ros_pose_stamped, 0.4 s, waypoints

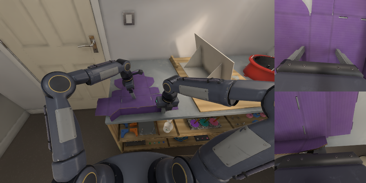R 362 -189 22, 0 0 -100, 2 -100 0, 0. L 544 -18 17, 0 -24 -97, -100 -1 0, 108. Base. Head -4 48. Camera 49 -6 560, 67 -5 -74, -8 -100 0
right_pose: {position: {x: 0.3615, y: -0.1889, z: 0.0223}, orientation: {x: -1.000, y: -0.008, z: 0.001, w: 0.000}}
right_gripper: {position: 0.0000}
left_pose: {position: {x: 0.5442, y: -0.0176, z: 0.0167}, orientation: {x: 0.706, y: -0.698, z: 0.087, w: 0.085}}
left_gripper: {position: 0.1083}
base: {forward: 0.0000, left: 0.0000, turn_left: 0.000}
head: {pan: -0.077, tilt: 0.836}

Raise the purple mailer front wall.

right_pose: {position: {x: 0.4153, y: -0.1588, z: 0.0223}, orientation: {x: -1.000, y: -0.008, z: 0.000, w: -0.001}}
right_gripper: {position: 0.0004}
left_pose: {position: {x: 0.5443, y: -0.0171, z: 0.0060}, orientation: {x: 0.706, y: -0.698, z: 0.085, w: 0.084}}
left_gripper: {position: 0.1096}
